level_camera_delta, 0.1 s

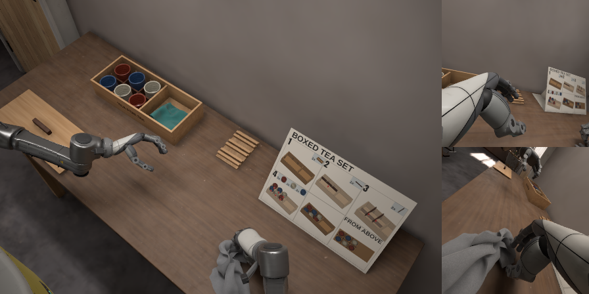R 49 1254 447, 0 100 2, -49 -2 87, 38, tips 14 23 134, 25 78 136, 6 78 135, -12 78 131. L -234 1123 720, 75 55 -37, -53 15 -84, 55, tips 13 -15 134, 25 -86 136, 6 -86 136, -11 -87 131. Base. Camera 1300, -2 83 56, 100 2 0

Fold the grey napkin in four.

R500515499500500500500t500500500i500500500m500500500r500501500 L500500500500500500501t500500500i500500500r500500500 B500500500
